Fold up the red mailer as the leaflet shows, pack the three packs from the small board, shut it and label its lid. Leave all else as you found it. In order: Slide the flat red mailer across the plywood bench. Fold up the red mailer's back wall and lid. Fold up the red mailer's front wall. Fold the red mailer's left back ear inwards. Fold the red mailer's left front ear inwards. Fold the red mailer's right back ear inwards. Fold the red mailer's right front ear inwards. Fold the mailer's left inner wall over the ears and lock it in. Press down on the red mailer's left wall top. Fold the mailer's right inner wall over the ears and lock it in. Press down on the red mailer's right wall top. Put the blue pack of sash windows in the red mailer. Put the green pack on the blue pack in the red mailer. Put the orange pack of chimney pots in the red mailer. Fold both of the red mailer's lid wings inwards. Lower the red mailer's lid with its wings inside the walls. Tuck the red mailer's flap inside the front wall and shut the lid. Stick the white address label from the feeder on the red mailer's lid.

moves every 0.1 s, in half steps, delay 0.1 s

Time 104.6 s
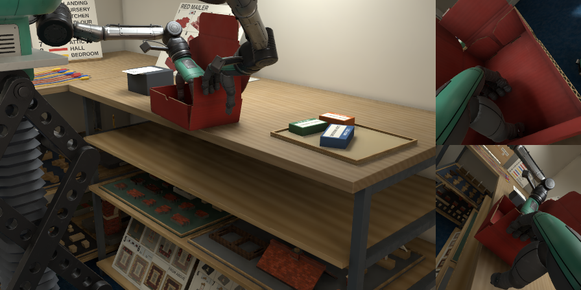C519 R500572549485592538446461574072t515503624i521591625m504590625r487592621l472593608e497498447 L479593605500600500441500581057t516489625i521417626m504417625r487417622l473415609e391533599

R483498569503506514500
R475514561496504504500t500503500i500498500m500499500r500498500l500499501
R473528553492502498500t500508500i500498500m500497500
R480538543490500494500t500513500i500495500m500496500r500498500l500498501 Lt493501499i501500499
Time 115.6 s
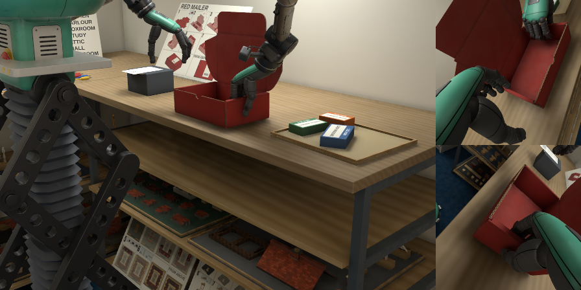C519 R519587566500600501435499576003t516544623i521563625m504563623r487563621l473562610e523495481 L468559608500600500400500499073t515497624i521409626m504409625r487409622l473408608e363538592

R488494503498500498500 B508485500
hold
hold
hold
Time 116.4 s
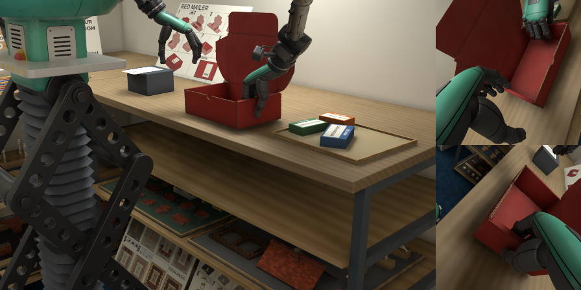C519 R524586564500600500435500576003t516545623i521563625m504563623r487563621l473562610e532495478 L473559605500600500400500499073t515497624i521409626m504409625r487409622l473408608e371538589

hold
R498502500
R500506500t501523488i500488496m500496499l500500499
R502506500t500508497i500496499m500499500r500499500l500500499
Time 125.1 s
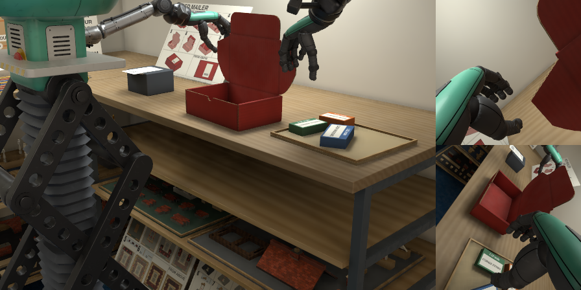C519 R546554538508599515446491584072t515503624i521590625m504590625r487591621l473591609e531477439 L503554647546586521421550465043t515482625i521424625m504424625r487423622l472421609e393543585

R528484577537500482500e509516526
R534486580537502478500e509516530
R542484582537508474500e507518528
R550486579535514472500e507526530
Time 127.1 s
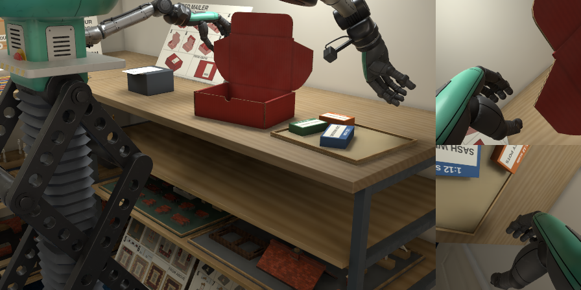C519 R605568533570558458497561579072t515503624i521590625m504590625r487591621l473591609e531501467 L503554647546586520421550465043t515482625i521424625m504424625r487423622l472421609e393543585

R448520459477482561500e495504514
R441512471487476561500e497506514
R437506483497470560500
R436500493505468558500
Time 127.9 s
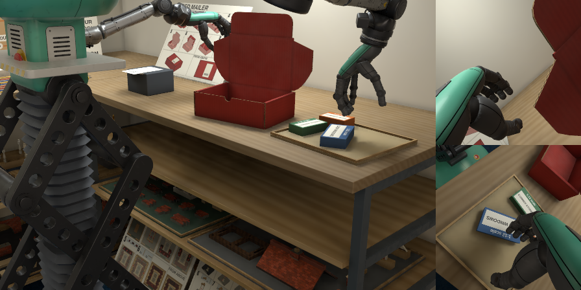C519 R579572526523594475424534556072t515503624i521590625m504590625r487591621l473591609e530504471 L503554647546586520421550465043t515482625i521424625m504424625r487423622l472421609e393543585

R464482508522476531500
R472484507521482525500
R478486507519486519500
R482488505513488515500
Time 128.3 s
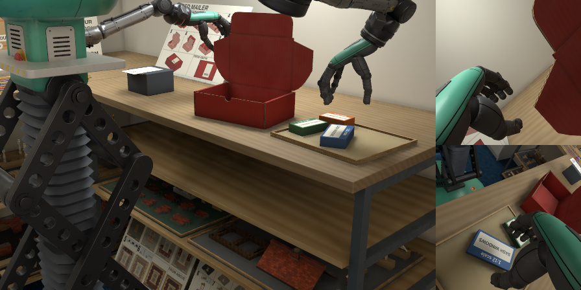C519 R571569528506600494411508545072t515503624i521590625m504590625r487591621l473591609e530505472 L503554647546586520421550465043t515482625i521424625m504424625r487423622l472421609e393543585

R488492503508492508500
R494494504504498504500
R498498500502500502500
hold
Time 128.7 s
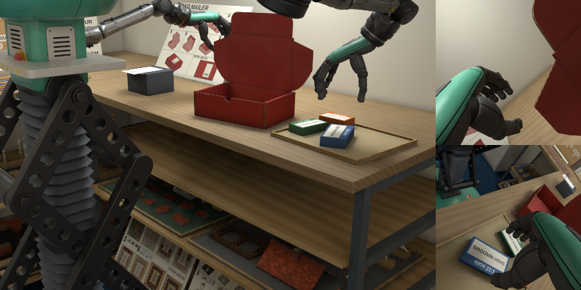C519 R569567529500600500409500541072t515503624i521590625m504590625r487591621l473591609e530505473 L503554647546586520421550465043t515482625i521424625m504424625r487423622l472421609e393543585

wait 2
R500498500 L500498500
Re504500494 Le506510498
Re507510488 L500496500e506520500
Re509522484 Le506528504
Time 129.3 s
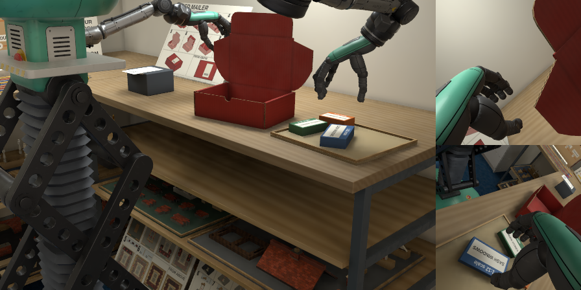C519 R569567529500600500409500541072t515503624i521590625m504590625r487591621l473591609e530505472 L503554647546586521421550465043t515482625i521424625m504424625r487423622l472421609e393543585

R502496500e509526482 Le506532508
Re511528483 L500498500e506534510
R500498500e511528485 Le505534512
Re509526486 Le505532512
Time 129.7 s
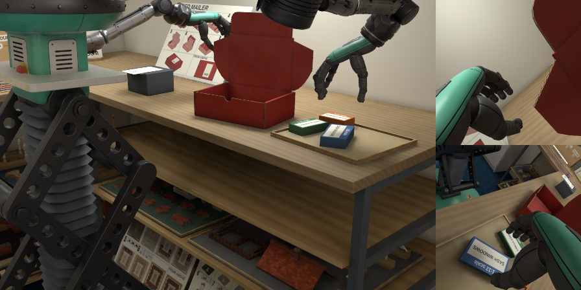C519 R569567529500600500409500541072t515503624i521590625m504590625r487591621l473591609e532511469 L503554647546586520421550465043t515482625i521424625m504424625r487423622l472421609e394550587

R500498500e508522490 L500498500e506526510
R500500500e504516494 L500500500e504518506
Re502508498 Le502508504
hold
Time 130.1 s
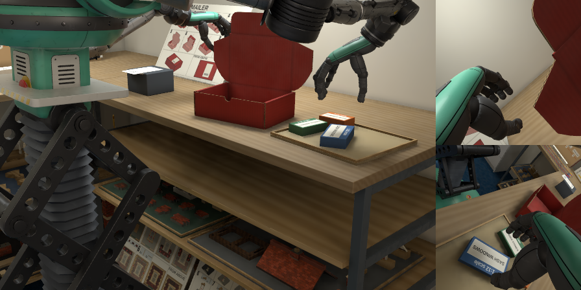C519 R569567529500600500409500541072t515503624i521590625m504590625r487591621l473591609e533515467 L504554647546586520421550465043t515482625i521424625m504424625r487423622l472421609e395556589

hold
hold
hold
R496536498t500497500i500503500m500503500r500504500l499504498
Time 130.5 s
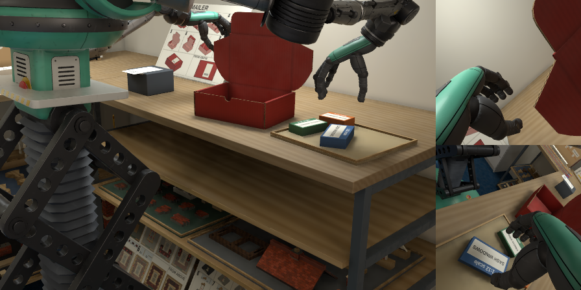C519 R569567529500600500409500541072t515503624i521590625m504590625r487591621l473591609e534516467 L503554647546586520421550465043t515482625i521424625m504424625r487423622l472421609e395556589

R492570498500498500500r500503500
R492580498t500495500i500505500m500505500r500505500l499506498
R496570500500498500500
R498560498
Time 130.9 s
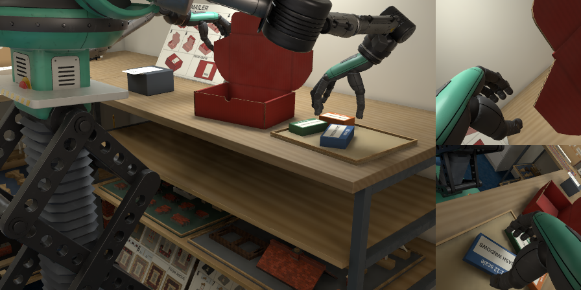C519 R568578529500600500408500540079t515500624i521594625m504594625r487594621l473592608e532520468 L503554647546586520421550465043t515482625i521424625m504424625r487423622l472421609e395556589

R498548500
R498526500
hold
hold
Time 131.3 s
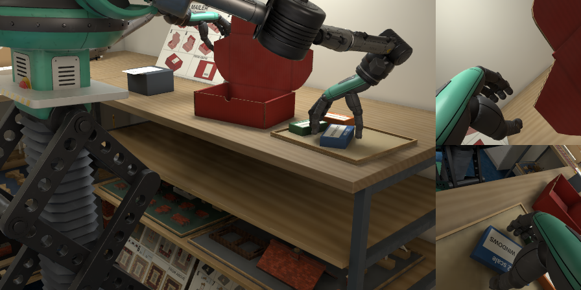C519 R568589529500600500408500540083t515497624i521596625m504596625r487596621l472596607e531523471 L504554647546586520421550465043t515482625i521424625m504424625r487423622l472421609e395556589

Rt500503500i500498500m500497500r500496500l500497501
R500500500t500509500i500492500m500491500r500491500l500492503
Rt500512500i500488500m500488500r500487500l500488502
R500500500t500512500i500489500m500488500r500487500l500490500
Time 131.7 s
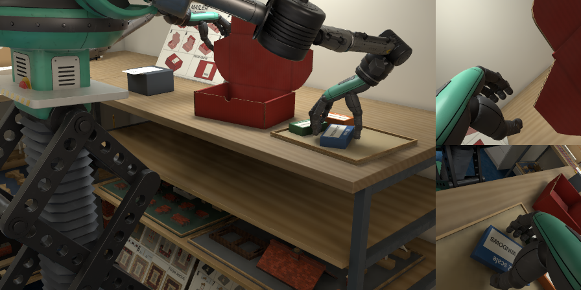C519 R568589529500600500408500540072t515503624i521591626m504590625r487590621l473589609e531523471 L504554647546586520421550465043t515482625i521424625m504424625r487423622l472421609e395556589

Rt500511500i500489500m500490500r500495500l500498499
Rt500508500i500496500m500498500r500496500l500499500
Rt501521497i500491499m500496499r500497500l500499500
Rt503534492i499485497m500492498l500497500
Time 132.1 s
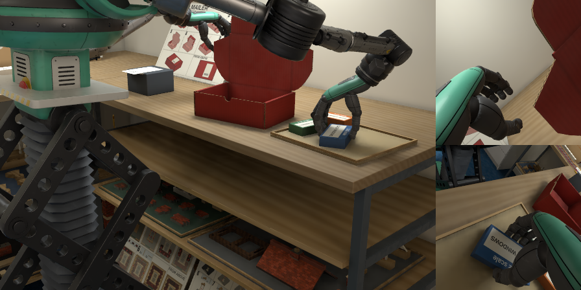C519 R568589529500600500408500540055t515512625i521582626m504582625r487581621l473582609e531523471 L504554647546586520421550465043t515482625i521424625m504424625r487423622l472421609e395556589

Rt503536491i499482497m500490498r501495500
Rt502536490i499478496m501487497l500498500
Rt501534491i500478497m501487498l500497500
Rt500531492i500480497m501488498
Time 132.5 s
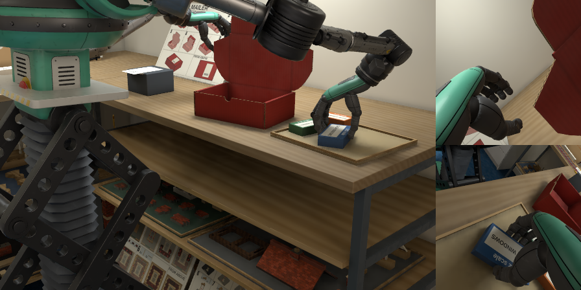C519 R568589529500600500408500540052t516515624i521582625m504581625r487581622l473579609e531523471 L504554647546586520421550465043t515482625i521424625m504424625r487423622l472421609e395556589

Rt500527494i500484498m500489498
R500494500t499521497i500488499m500493499r500496499
R500462500t499518497i500489499r500497500
R498428506t499516498i500491499
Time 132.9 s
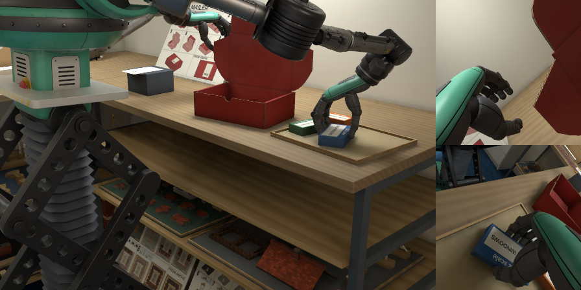C519 R568588529500600500408500540053t516513625i521581625m504581625r487580622l473577609e531523471 L504554647546586520421550465043t515482625i521424625m504424625r487423622l472421609e395556589

R487420527500504500500t499515498m500494499r500498500
R473430555500508500500t499518497i500490499e508478504 L498498500
R458444584500512500500t500522496i500488499m500493499r500497499
R449454604500516500500t500525496i499487499m501492499
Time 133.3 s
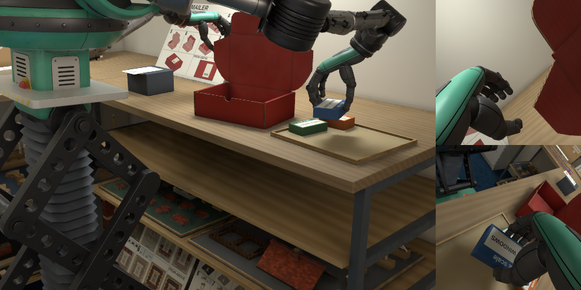C519 R564572537500600500410500543053t515513624i521581625m504581625r487580622l473577609e532519469 L503554647546586521421550465043t515482625i521424625m504424625r487423622l472421609e395556589

R438464611500516502500t500526495i499486498
R433470607500514500500
R421480600502512500500e492502542
R413488594502510500500i500487498m500492498e490504538
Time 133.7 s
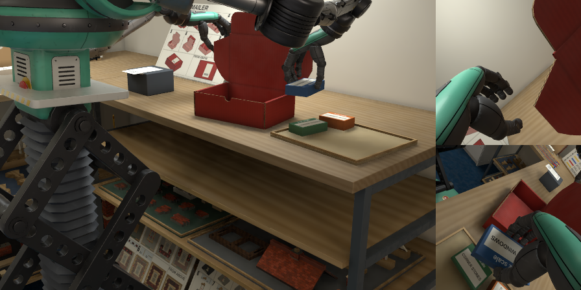C519 R551565560500600499415500553052t515513624i521581625m504581625r487580621l473577609e531519479 L503554647546586520421550465043t515482625i521424625m504424625r487423622l472421609e395556589

R406496587502508500500e486508541
R402500587502506500500t501524496e480512545
R400504587502506500500e477510551
R398504585500506500500
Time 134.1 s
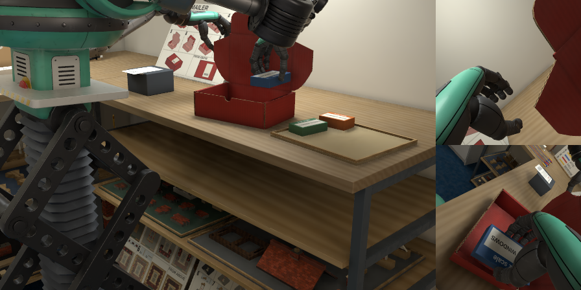C519 R531564579500600500418500558052t515513624i521580625m504580625r487580621l473577609e528520488 L503554647546586521421550465043t515482625i521424625m504424625r487423622l472421609e395556589

R400502585500506500500
R408502582502506498500
R441502551i500488499
R477500517
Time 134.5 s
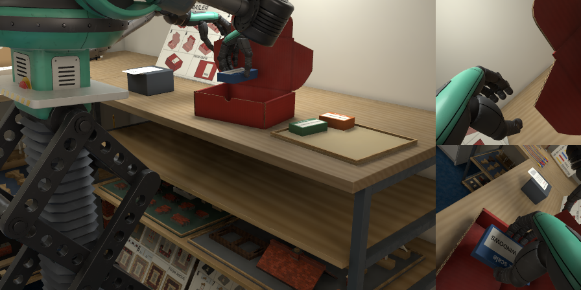C519 R510565596500600499421500561052t515513624i521580625m504580625r487580621l473577609e521521501 L503554647546586520421550465043t515482625i521424625m504424625r487423622l472421609e395556589

Rt501524496
hold
hold
hold
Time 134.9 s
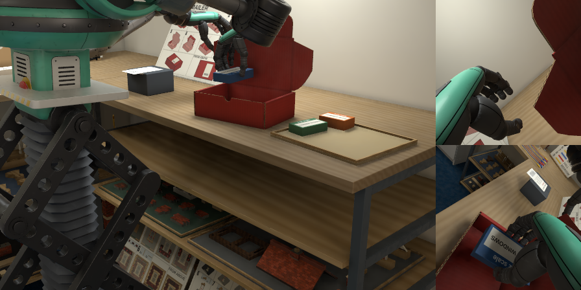C519 R509565597500600500421500561052t515513624i521581625m504580625r487580621l473577609e520521503 L504554647546586520421550465043t515482625i521424625m504424625r487423622l472421609e395556589

R500530500
R502560500
R502576500
R502572502
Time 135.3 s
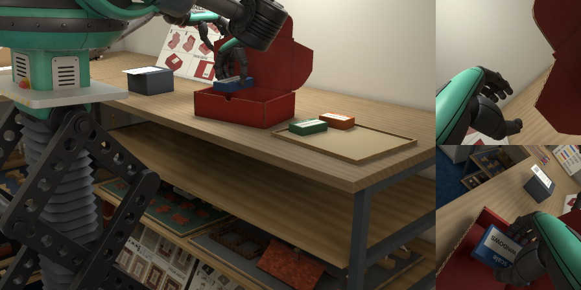C519 R510573597500600500421500561052t515513624i521581625m504580625r487580621l473577609e519524503 L503554647546586520421550465043t515482625i521424625m504424625r487423622l472421609e395556589

R500562502e486516505
R500550500e490510506
R500540500
R498532500t500518497i499491499m500494499r500498500
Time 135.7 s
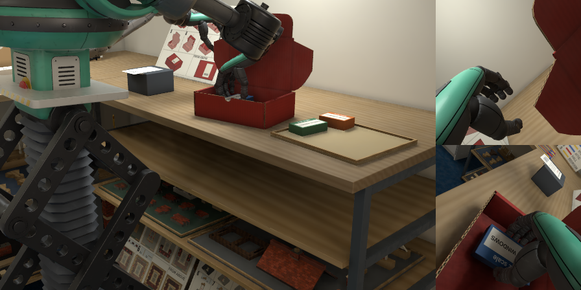C519 R510586597500600500421500561052t515513624i521581625m504580625r487580621l473577609e516527504 L503554647546586520421550465043t515482625i521424625m504424625r487423622l472421609e395556589

R500520500t500506500i500497500m500498500r500499500
Rt500499500i500501500m500501500r500501500l500501500
R500500500500502500500t500499500r500502500l500502500
Rt500499500i500502500m500502500r500502500l500503500
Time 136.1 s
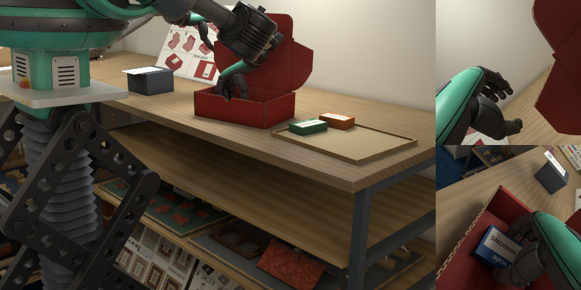C519 R510589597500600500421500561056t515511625i521582625m504581625r487581621l473578609e514529505 L503554647546586520421550465043t515482625i521424625m504424625r487423622l472421609e395556589

Rt500498500i500502500m500503500r500503500l500503500
Rt500494500i500506500m500506500r500506500l500507500
Rt500494500i500506500m500506500r500506500l500509500
Rt500496500i500504500
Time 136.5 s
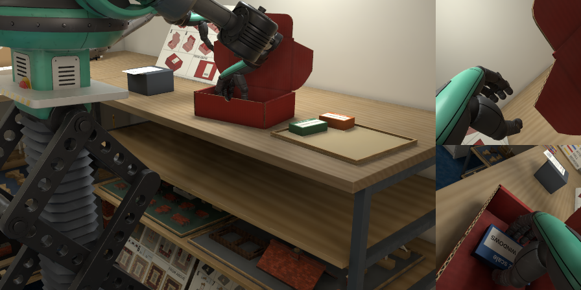C519 R510590597500600500421500562064t515507625i521586625m504586625r487586621l473585609e514529505 L503554647546586520421550465043t515482625i521424625m504424625r487423622l472421609e395556589

hold
Rl500502499
hold
hold
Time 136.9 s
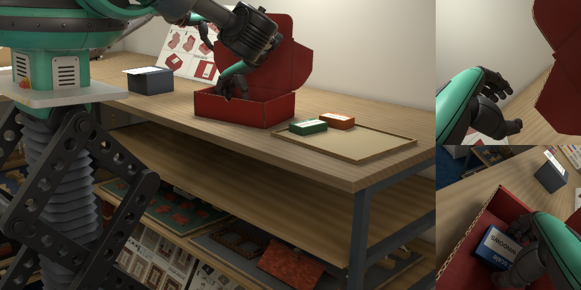C519 R510590597500600500421500562069t515504625i521589625m504589625r487588621l473590609e514529505 L503554647546586520421550465043t515482625i521424625m504424625r487423622l472421609e395556589

R500458500l500500501
R502416498l500500501
R506400494
R513412487r500501500
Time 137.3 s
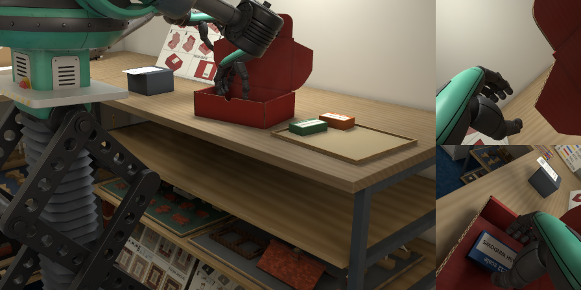C519 R510578597500600500421500562069t515504625i521589625m504589625r487588621l473590609e517527504 L503554647546586520421550465043t515482625i521424625m504424625r487423622l472421609e395556589

R542440462500502502500l500501500e536478464
R573468436500506502500e541486440
R592486418498508500500e538494428
R596488415500508500500i500501500m500501500r501501500e532496429
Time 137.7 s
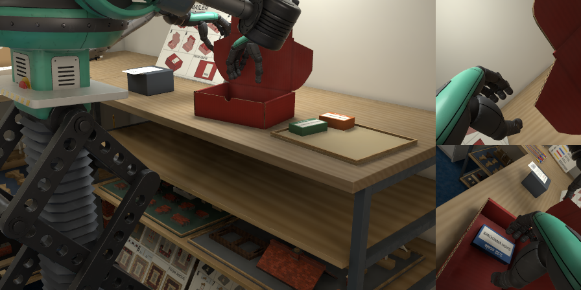C519 R521567588500600500423500564069t515504625i521589625m504589625r487589621l473592608e524522495 L503554647546586520421550465043t515482625i521424625m504424625r487423622l472421609e395556589

R594492415500508502500e527496431
R594490417498508502500t500499500r500501500l500501500e523490437
R596490417498508500500
R592494414498510500500t500497500i500503500m500503500r500503500l500503499
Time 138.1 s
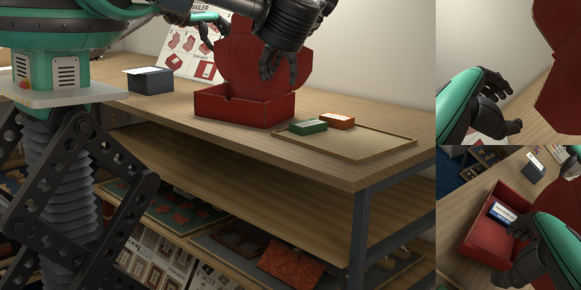C519 R541565569500600500427500569070t515504625i521589625m504590625r488590621l473591608e530521480 L503554647546586520421550465043t515482625i521424625m504424625r487423622l472421609e395556589

R569510407500526500500
R543524406500542500500
R519520437498532500500
hold
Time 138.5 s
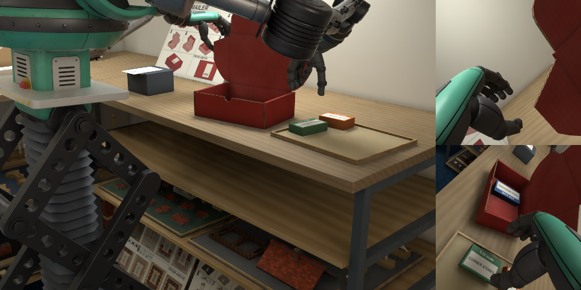C519 R555568550500600500443500582076t515502625i521592626m504592625r488593621l473594607e532521462 L504554647546586520421550465043t515482625i521424625m504424625r487423622l472421609e395556589

R498500500
hold
R500506502
R500536500
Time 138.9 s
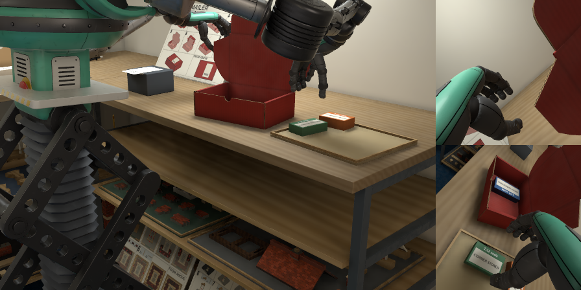C519 R554568550500600500445500583076t515501625i521592626m504592625r488593621l473594607e531521459 L503554647546586520421550465043t515482625i521424625m504424625r487423622l472421609e395556589

R498566498e492516504
R498576498
R500568500
R498560500
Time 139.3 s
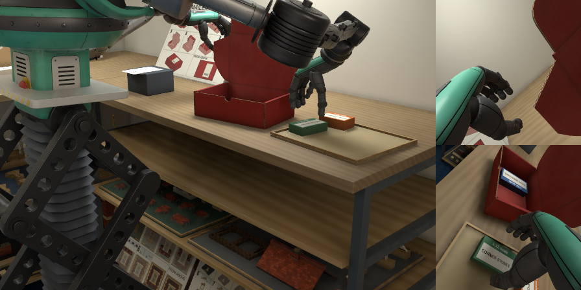C519 R554581549499600499445500583076t515501625i521592626m504592625r488593621l473594607e530524460 L503554647546586521421550465043t515482625i521424625m504424625r487423622l472421609e395556589

R498546500
R500528498
hold
hold
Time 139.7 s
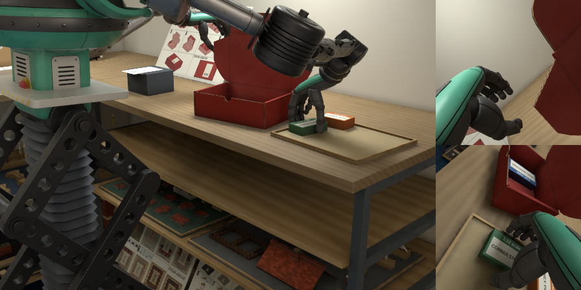C519 R554590549499600499445500583076t515501625i521592626m504592625r488593621l473594607e528528461 L503554647546586520421550465043t515482625i521424625m504424625r487423622l472421609e395556589

Rt500502500i500498500m500497500r500497500l500498501
Rt500508500i500492500m500492500r500491500l500492502
Rt500511500i500488500m500488500r500487500l500489502
Rt500511500i500489500m500488500r500488500l500489501
Rt500510500i500489500m500489500r500490500l500490500
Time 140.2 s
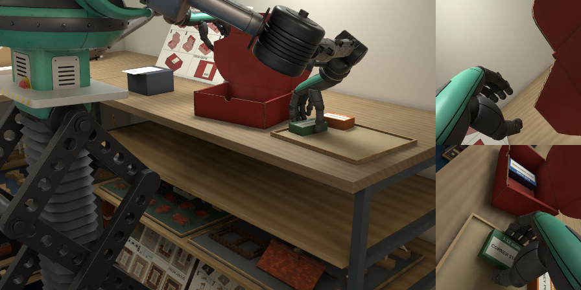C519 R554590549500600500445500583057t515510625i521582626m504583625r488582621l473584610e528528461 L503554647546586520421550465043t515482625i521424625m504424625r487423622l472421609e395556589

Rt500509500i500495500m500495500r500495500l500497500
Rt500498500i500499500m500499500r500496500l500497500
Rt500512498i499494499m500498499r500499500l499496500
Rt502526494i499486497m500494498r500497500
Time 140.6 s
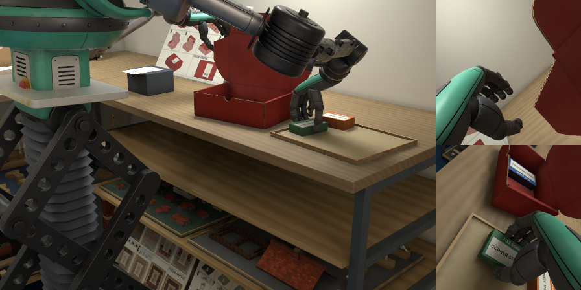C519 R554589549500600499445500583048t515514625i521577626m504577625r488576622l473578610e528528461 L503554647546586520421550465043t515482625i521424625m504424625r487423622l472421609e395556589

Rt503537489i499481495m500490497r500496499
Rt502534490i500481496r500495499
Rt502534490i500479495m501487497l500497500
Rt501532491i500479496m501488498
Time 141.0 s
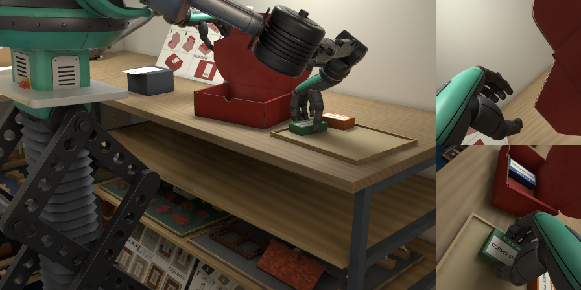C519 R554590549500600499445500583044t516517624i521576625m503576625r487575621l472574610e528528461 L503554647546586520421550465043t515482625i521424625m504424625r487423622l472421609e395556589

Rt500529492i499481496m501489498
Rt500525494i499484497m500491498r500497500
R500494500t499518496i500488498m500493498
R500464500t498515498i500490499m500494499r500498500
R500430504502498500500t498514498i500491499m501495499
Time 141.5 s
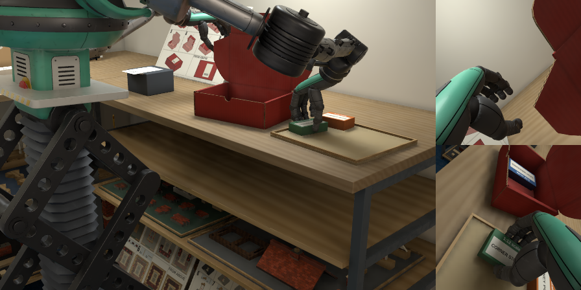C519 R554589549500600499445500583045t516516624i521576625m504575625r487575622l472571610e528528461 L503554647546586520421550465043t515482625i521424625m504424625r487423622l472421609e395556589

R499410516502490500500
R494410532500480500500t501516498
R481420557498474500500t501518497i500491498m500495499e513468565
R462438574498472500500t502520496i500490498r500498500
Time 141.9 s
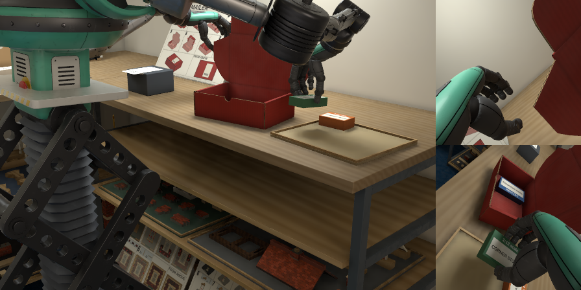C519 R553571554500600501437500577045t514515624i521575626m504575626r487574622l472571610e531523464 L503554647546586521421550465043t515482625i521424625m504424625r487423622l472421609e395556589

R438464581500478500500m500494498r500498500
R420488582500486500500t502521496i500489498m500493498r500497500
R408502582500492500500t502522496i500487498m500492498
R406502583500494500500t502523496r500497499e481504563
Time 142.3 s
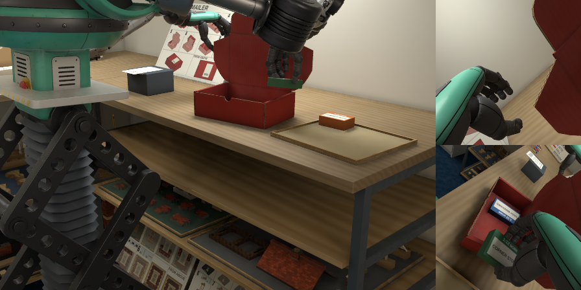C519 R540565572500600500426500568045t515516624i521576625m504576626r487572622l472571610e530521479 L503554647546586520421550465043t515482625i521424625m504424625r487423622l472421609e395556589

R406502583500492500500e477500567
R408504584502492500500e472498571
R408504584502492500500t501522496r500499500
R414502578502494500500t501520496i499488498
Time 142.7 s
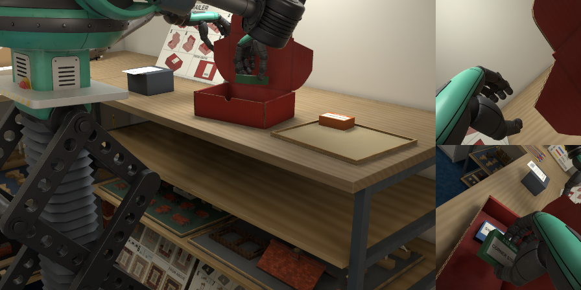C519 R520566589499600499423500563045t515516624i522576626m504576626r487571621l472571610e525521494 L503554647546586521421550465043t515482625i521424625m504424625r487423622l472421609e395556589

R444500547
R479498517
Rt501519497m500493498
hold
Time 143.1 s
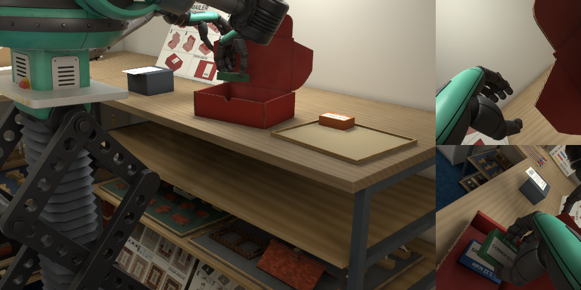C519 R510566598500600500421500562045t515516624i521576626m504576626r487571621l472571610e520521504 L503554647546586520421550465043t515482625i521424625m504424625r487423622l472421609e395556589

Ri500489498
hold
R500518500
R500548498
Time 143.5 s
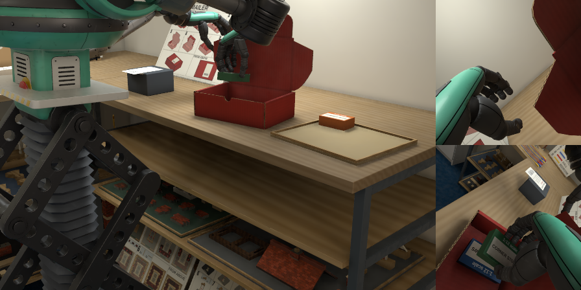C519 R510566598499600500421499562045t515516625i521576625m504576625r487571621l472571610e520521504 L503554647546586520421550465043t515482625i521424625m504424625r487423622l472421609e395556589

R498566498
R500564500
R500554500
R500542500
